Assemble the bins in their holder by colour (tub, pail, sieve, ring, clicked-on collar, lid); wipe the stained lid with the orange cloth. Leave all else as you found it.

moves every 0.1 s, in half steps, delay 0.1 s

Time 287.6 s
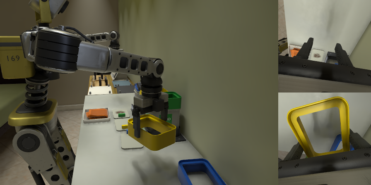C515 R508570407500600500576500565104e458501357 L456549593500600500598500521058e385502599

R503442585502468500500e546474539
R505444587500468500500
R505446589500468500500
R507448591500470500500
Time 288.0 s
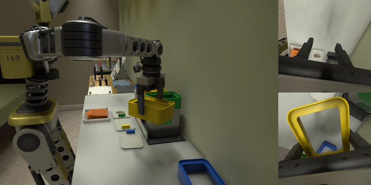C515 R508559424500600500560500580104e466497364 L456549593500600500598500521058e385502599

R507454591500470500500
R506460595502468500500
R508466597502468500500e542474577
R510472598500468500500
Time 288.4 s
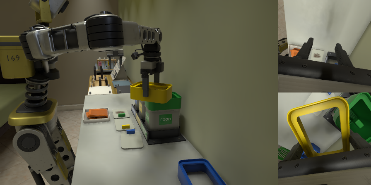C515 R510548447500600500537500593104e479491382 L456549593500600500598500521058e385502599

R511480602500468500500
R511490604500468500500
R513502602500470498500
R514512600502470498500
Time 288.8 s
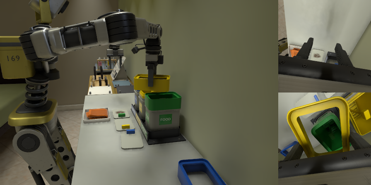C515 R512545467499600500516500599104e485490398 L456549593500600500598500521058e385502599

R516522600502468500500
R516526598500468500500
R514528594500470498500
R513528584502474498500
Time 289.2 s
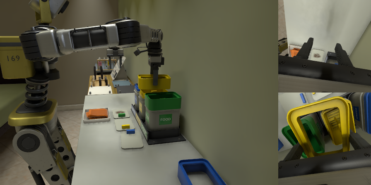C515 R516550489499600499492500600104e488493420 L456549593500600500598500521058e385502599

R510526557502480498500
R507520531500488498500
R503512512500494500500
hold
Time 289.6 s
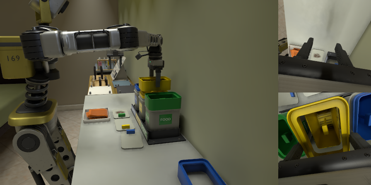C515 R517555500500600500478500598104e486497436 L456549593500600500598500521058e385502599

hold
hold
R500506498
R500512498
R500518498
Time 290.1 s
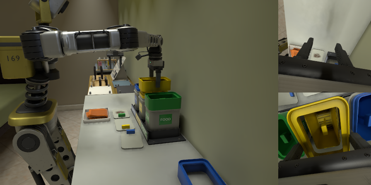C515 R517556500500600500478500598104e486497436 L456549593500600500598500521058e385502599

R500522500
R500526500
R500526500
R500526500
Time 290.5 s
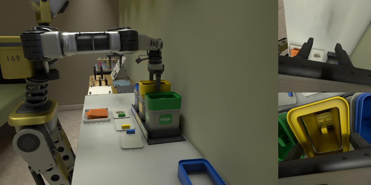C515 R517561500500600500478500598104e486501436 L456549593500600500598500521058e385502599

R500526500
R500522500
R500518500
R500512500
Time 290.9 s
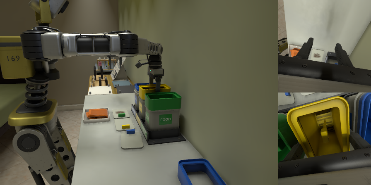C515 R517567500499600500478500598104e486503436 L456549593500600500598500521058e385502599

hold
hold
R500510500
R500518500
R500528500
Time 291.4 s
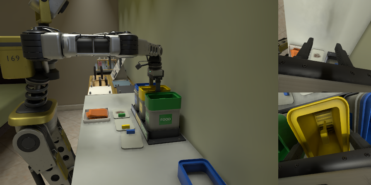C515 R517567500500600500478500598104e486503436 L456549593500600500598500521058e385502599

R500536500500500500500
R500544500
R500550500
R500550500
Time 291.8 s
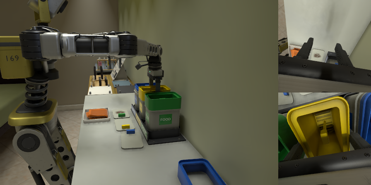C515 R517568500500600500479500598104e486504437 L456548593500600500598500521058e385502599

hold
hold
R500538500
R500528500
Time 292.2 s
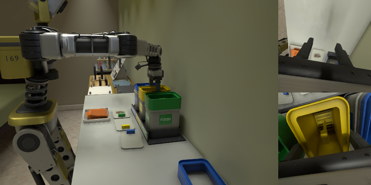C515 R517568500501600500479500598104e486504436 L456549593500600500598500521058e385502599

R500512500
R500496500
R500486500
R498478500
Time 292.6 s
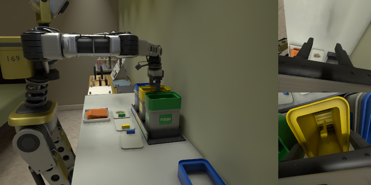C515 R518567500500600500478500598104e486503436 L457549593500600500598500521058e385503599

hold
hold
R500494500
hold
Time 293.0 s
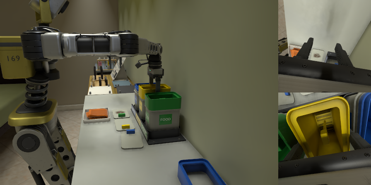C515 R517566500500600500479500598104e486502436 L456549593500600500598500521058e385502599

hold
R498500502
R498506500
R498510500
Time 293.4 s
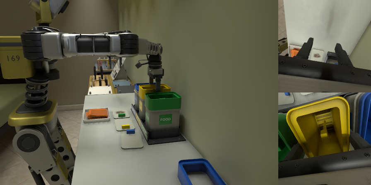C515 R517566500500600500478500598104e486502436 L456549593500600500598500521058e385502599

R500508500
hold
hold
hold
R500500500500500502510
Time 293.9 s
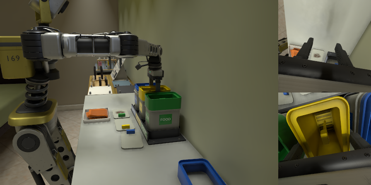C515 R517568500501600500479500598104e486503436 L456549593500600500598500521058e385502599

hold
hold
hold
hold
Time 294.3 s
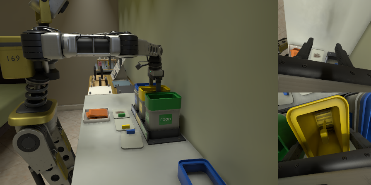C515 R517567500500600500479500598110e486503436 L456549593500600500598500521058e385502599

hold
R500488500
R500470500
R500442498500506498500
R501420494500514496500
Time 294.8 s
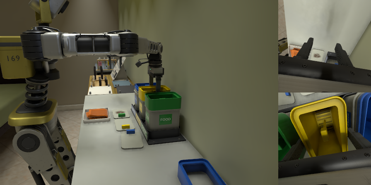C515 R517561500500600500480500598110e486500435 L456549593500600500598500521058e385502599

R506410479501524494500e501440472
R512414459501530492500e503442456
R517434433501534490500
R521460412499534490500
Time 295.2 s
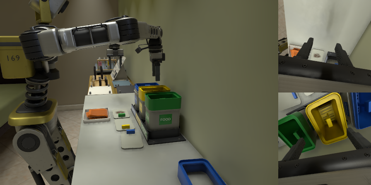C515 R520543491507600500502499600110e487488425 L456549593500600500598500521058e385502599

R524486402499534490500
R527506400499534490500
R527520400497534492500
R525526400497534492500
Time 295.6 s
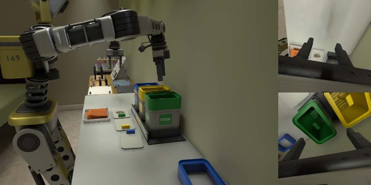C515 R525543469514599497528499596110e486487406 L456549593500600500598500521058e385502599

R523532400495534491500
R522534402495534491500
R522536404495534491500
R524536404495534491500
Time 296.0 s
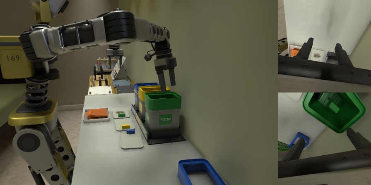C515 R530549450519598490549500587110e484489395 L456549593500600500598500521058e385502599

R524538404493534491500
R522540404493534493500e484508462
R520544404493534493500e484512464
R520544406493534493500e485516468
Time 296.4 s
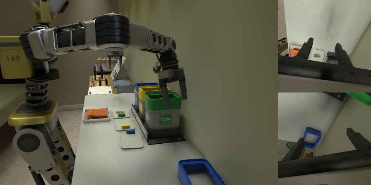C515 R535559426520596479572500569110e479493383 L456549593500600500598500521058e385503599

R520548408493534493500
R520548408491536493500
R518550409490536495500
R518552409490534495500
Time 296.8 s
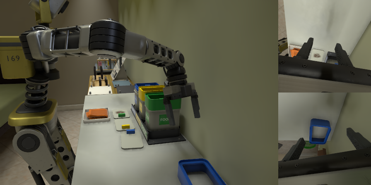C515 R539568408518593469587500550110e478497379 L456549593500600500598500521058e385502599

R519552412490532495500
R517552413490534497500
R517550417490532497500
R514546425492528497500
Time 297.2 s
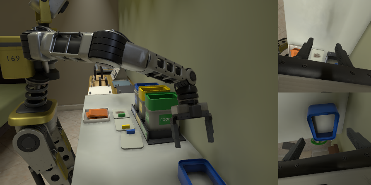C515 R543581386510590457597500523110e478505379 L456549593500600500598500521058e385502599

R510534445494522497500
R505522468496514500500
R501510486
hold
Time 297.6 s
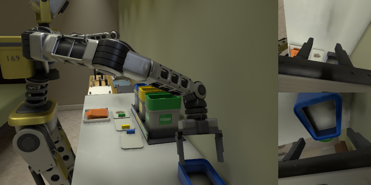C515 R544587377505589454599500511110e479509382 L456549593500600500598500521058e385502599

R500500500
hold
R500502500
R500510500
R500522500
R500538502
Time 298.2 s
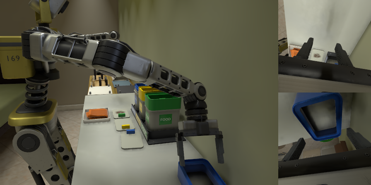C515 R544588377505589454599500511110e479509382 L456549593500600500598500521058e385502599

R500550500
R498554500
R498548500
R500536500
